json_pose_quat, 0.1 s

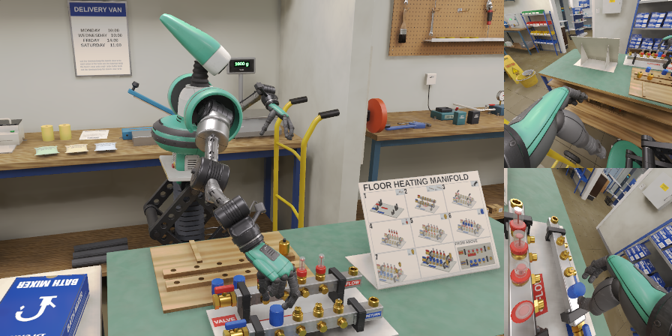R 17 -873 123, 1 0 -100, 70 -71 1, 34, tips 14 20 124, 25 69 126, 6 69 126, -10 42 57, -22 41 51. L 336 21 263, -39 -38 -84, -66 75 -3, 96, tips 15 12 123, 21 -106 124, 4 -106 125, -13 -107 122, -28 -104 102. Base. Camera -312 -1709 724, 29 90 -31, 95 -30 1
{"right": {"position": [0.017, -0.873, 0.123], "rotation": [0.004, 0.924, 0.381, 0.006], "gripper": 0.034, "thumb": [0.014, 0.020, 0.124], "index": [0.025, 0.069, 0.126], "middle": [0.006, 0.069, 0.126], "ring": [-0.010, 0.042, 0.057], "little": [-0.022, 0.041, 0.051]}, "left": {"position": [0.336, 0.021, 0.263], "rotation": [0.256, 0.335, -0.900, 0.113], "gripper": 0.096, "thumb": [0.015, 0.012, 0.123], "index": [0.021, -0.106, 0.124], "middle": [0.004, -0.106, 0.125], "ring": [-0.013, -0.107, 0.122], "little": [-0.028, -0.104, 0.102]}, "base": [0.000, 0.000, 0.000]}

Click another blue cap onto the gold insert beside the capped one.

{"right": {"position": [0.008, -0.848, 0.159], "rotation": [0.003, 0.924, 0.381, 0.006], "gripper": 0.057, "thumb": [0.015, 0.009, 0.124], "index": [0.024, 0.083, 0.126], "middle": [0.006, 0.083, 0.126], "ring": [-0.010, 0.041, 0.062], "little": [-0.022, 0.040, 0.055]}, "left": {"position": [0.336, 0.022, 0.263]}, "base": [0.000, 0.000, 0.001]}
